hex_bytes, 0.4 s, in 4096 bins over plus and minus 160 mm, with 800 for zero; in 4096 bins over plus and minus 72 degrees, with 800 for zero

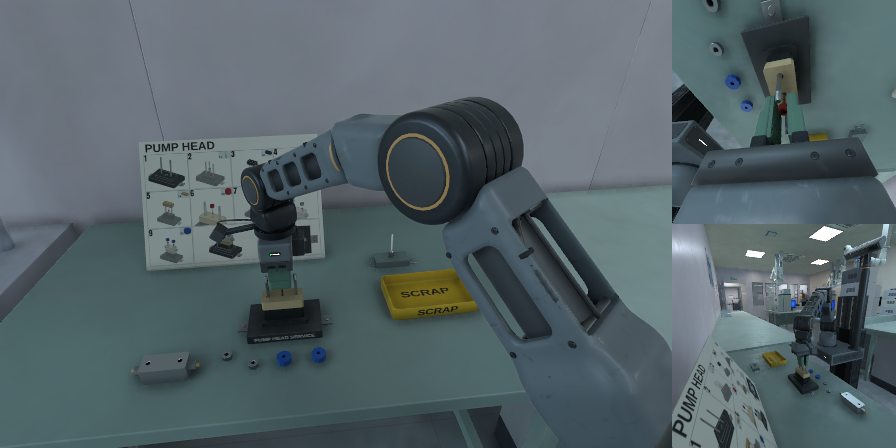R -111 433 566, -1 100 0, -10 0 99, 11. Base. Camera 544, -1 49 87, 100 2 0

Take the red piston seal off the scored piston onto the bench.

80480274F800800800FFF800800800
